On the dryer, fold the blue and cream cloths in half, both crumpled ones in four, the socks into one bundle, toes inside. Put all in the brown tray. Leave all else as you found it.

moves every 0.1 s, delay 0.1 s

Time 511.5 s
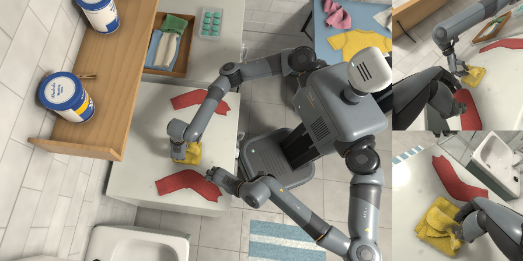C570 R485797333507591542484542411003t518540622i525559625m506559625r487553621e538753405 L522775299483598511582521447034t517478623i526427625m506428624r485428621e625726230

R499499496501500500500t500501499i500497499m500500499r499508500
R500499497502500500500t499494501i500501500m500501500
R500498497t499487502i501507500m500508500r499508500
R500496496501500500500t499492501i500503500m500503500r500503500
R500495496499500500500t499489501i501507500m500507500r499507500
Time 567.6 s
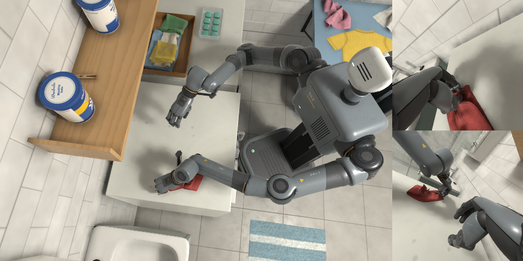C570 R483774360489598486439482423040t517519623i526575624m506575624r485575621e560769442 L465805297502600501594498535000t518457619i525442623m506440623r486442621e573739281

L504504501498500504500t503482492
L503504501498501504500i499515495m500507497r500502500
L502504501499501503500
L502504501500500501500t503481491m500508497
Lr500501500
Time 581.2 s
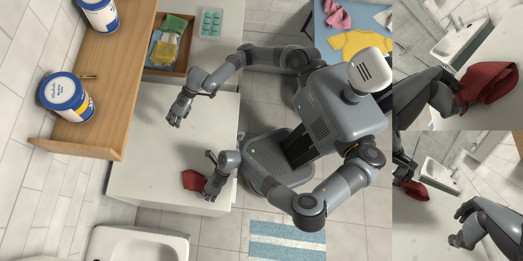C570 R483774360489598486439482423040t517519623i526575624m506575624r485575621e560769442 L515804290498600497545503589029t517476623i526431624m506430624r485430621e583709260

L501506500
hold
hold
L501506500499500500500r500504500
Lt501490498i500506499m500503499r501506500
L501506500498500500500t502478494i499512497m500506498
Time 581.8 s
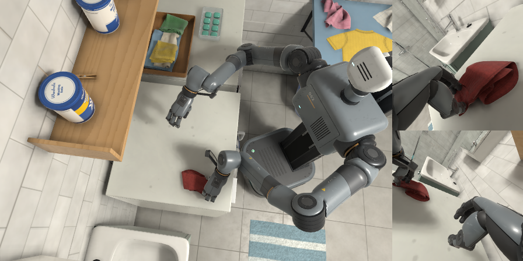C570 R483774360489598486439482423040t517519623i526575624m506575624r485575621e560769442 L515805290498600497545504589029t517476623i526431624m506430624r485431621e583709260

Lt503471490i499516495m500509497
L500505499498500501500i499513496m500508498r500502500
L501503500498500501500t502487495i499509497m500506499r500503500
L501503501498500501500i499510497m500505500r500504500
L501503500t502487495i499511497r500504500
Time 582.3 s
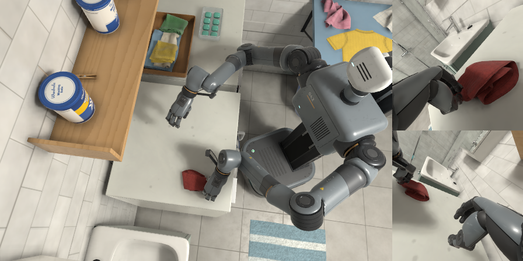C570 R483774360489598486439482423040t517519623i526575624m506575624r485575621e560769442 L515805290496600494545507589000t518456618i525441622m506439622r486437621e582710261

L501503500498500501500t502486494i499513496m500506499r500504500
L501504500497500501500t502485494i499514496r500503500
L501504500497500501500t502484493i499514495m500507498r500503500
L501504500497500501500t502483493i499515495
Lt502482492m500507498r500502500
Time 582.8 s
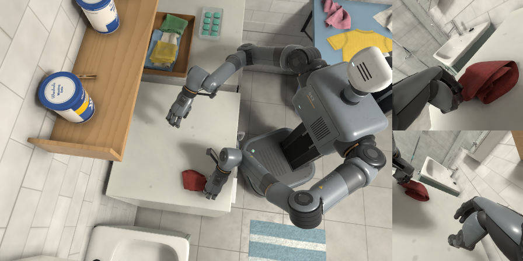C570 R483774360489598486439482423040t517519623i526575624m506575624r485575621e560769442 L515805290494599489545513588000t518456619i525441624m506441623r487443621e581710262

Li499516494r500502500
Lt502481491m500508497r500502500
Li499517493r500502500
L500504500m500508497
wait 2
L500496500500500498500
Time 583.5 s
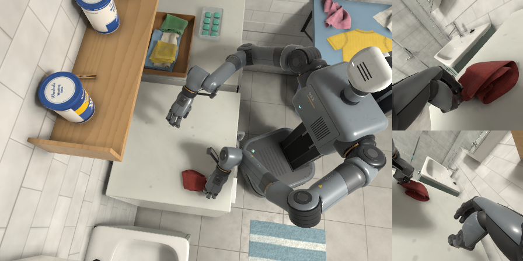C570 R483774360489598486439482423040t517519623i526575624m506575624r485575621e560769442 L514805290493599487545515588000t518456620i525441624m506441624r487446621e580710263

L500488500501500497500m500508497
L498483500501499497500e503487500
L497481502e502486502
L497482502500500497500m500509496
L496483502500500497500
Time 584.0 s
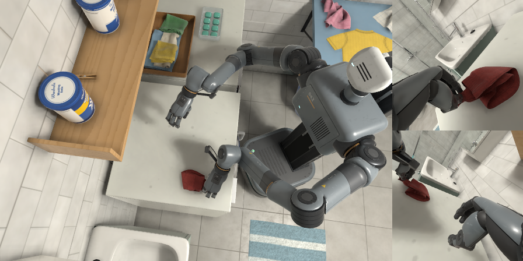C570 R483774360489598486439482423040t517519623i526575624m506575624r485575621e560769442 L514797291497599488545512589000t518456620i525441624m506441624r487446621e581706263

L494484502500499497500
L492484502500499497500
L490483504500499496500
L488484505500499496500
L486486505500499497500
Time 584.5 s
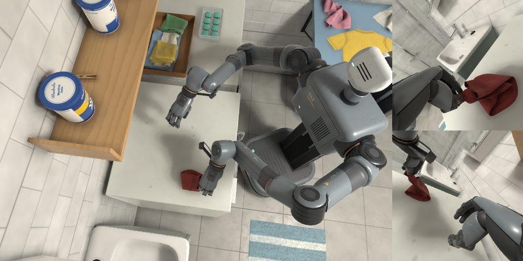C570 R483774360489598486439482423040t517519623i526575624m506575624r485575621e560769442 L510788292504599488544509589000t518457620i525441624m506442624r487446621e581702265

L485489505500499497500
L483491505
L482493506500499498500
L480494507e490503519
L478495508500500499500e490503521
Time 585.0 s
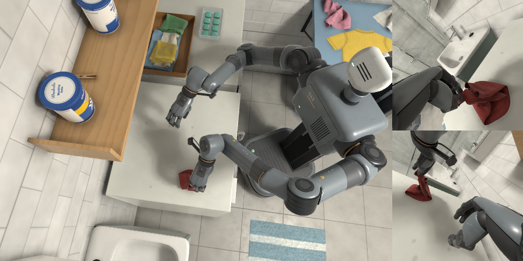C570 R483774360489598486439482423040t517519623i526575624m506575624r485575621e560769442 L501782295510599489543506590000t518457620i525441624m506442624r487446621e577703272

L478495507499500499500
L480496506499499498500
L485498505
L490499503500500499500
L495500501t503480491
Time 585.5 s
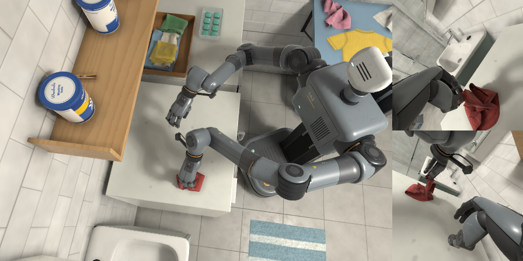C570 R483774360489598486439482423040t517519623i526575624m506575624r485575621e560769442 L491780299513598488542506591000t518457620i525441624m506442624r487446621e572707283

L499501500500500500500
L500501500
Lr500501500
Li499518493
hold
Lt503480490
Lm500510496
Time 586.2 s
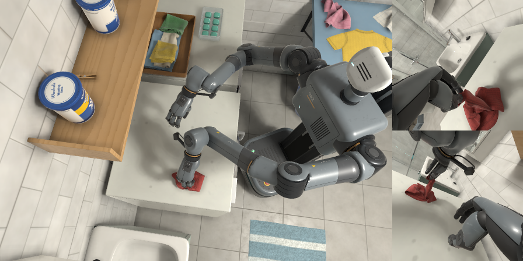C570 R483774360489598486439482423040t517519623i526575624m506575624r485575621e560769442 L490780299513598488542505591000t518456621i525441625m506441624r487447621e572708284

Lt503479490
hold
L501502500i498518493r500501500
L503505499500500502500
L505509498501499504500
L506511498501499504500t503478489i498519492
L507512499502500504500
L507512498502500504500
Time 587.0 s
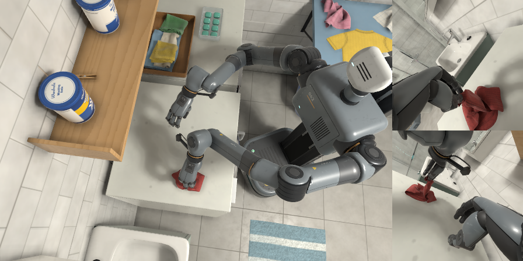C570 R483774360489598486439482423040t517519623i526575624m506575624r485575621e560769442 L492782299509599489541506591000t518457621i524442625m506442625r487448621e573708281

L507511498501499504500
L507511498501499504500
L509512499
L510513497501499502500
L510514497e502499495
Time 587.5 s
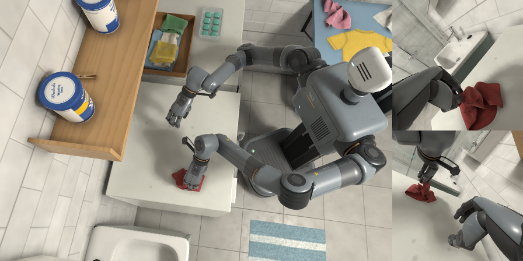C570 R483774360489598486439482423040t517519623i526575624m506575624r485575621e560769442 L496788298502600491540507591000t518457621i524442625m506442625r487448621e574708276

L510514497501499501500
L510512498501499502500
L510512497
L508510498501499501500
L505507498501499502500
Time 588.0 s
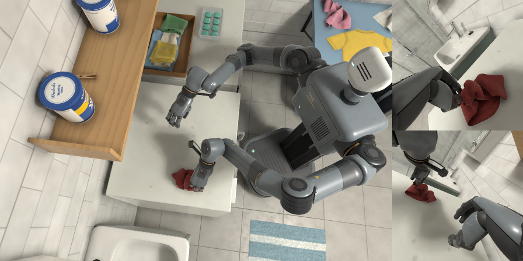C570 R483774360489598486439482423040t517519623i526575624m506575624r485575621e560769442 L501795296499600493538507592000t518457621i524442625m506442625r487448621e576709272

L504505499
hold
hold
L500501500
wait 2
L498504501
L497507501
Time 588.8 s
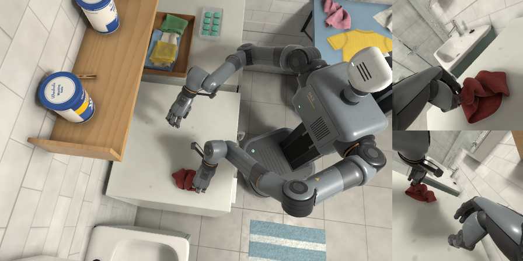C570 R483774360489598486439482423040t517519623i526575624m506575624r485575621e560769442 L502797296498600493537507592000t518457621i524442625m506442625r487448621e576709270

L497507501
L497505500t503478490
L498503500501500500500t502485494i499514495m500508497r500499500
Lt500499500i500505498m500502499r499494500
L500500499502500500500t499511502i500497499m500496499r499493500
